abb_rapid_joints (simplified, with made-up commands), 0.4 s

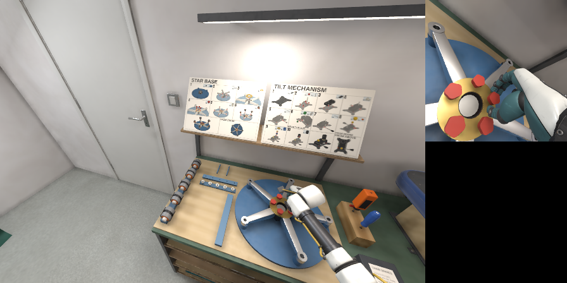R joints -2 38 89 16 -57 39, 426 -514 114, -1 0 -100, 84 -54 -1, 29, tips 15 25 124, 24 68 126, 7 69 125, -10 39 64, -21 39 58. Torso joints 437. Base. Head -13 35. Camera 77 -25 817, 80 -18 -58, -22 -98 0
MoveAbsJ [-2.1,38.3,88.7,15.8,-56.5,39.0], v10, fine, tool0;
g_MoveTo 28.8;
Set_thumb [14.9,24.8,124.1];
Set_index [24.1,68.3,125.6];
Set_middle [6.6,68.7,125.1];
Set_ring [-9.9,39.5,64.4];
Set_little [-21.4,38.7,58.1];
Set_torso [436.8];
Set_base [0.0,0.0,0.0];
Set_head [-12.7,35.2];

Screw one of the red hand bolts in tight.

MoveAbsJ [-2.1,48.5,84.5,55.5,-47.8,-10.9], v400, fine, tool0;
g_MoveTo 27.8;
Set_thumb [15.0,26.2,124.1];
Set_index [24.1,66.4,125.6];
Set_middle [6.1,68.3,125.0];
Set_ring [-9.9,39.9,66.0];
Set_little [-21.2,38.8,58.9];
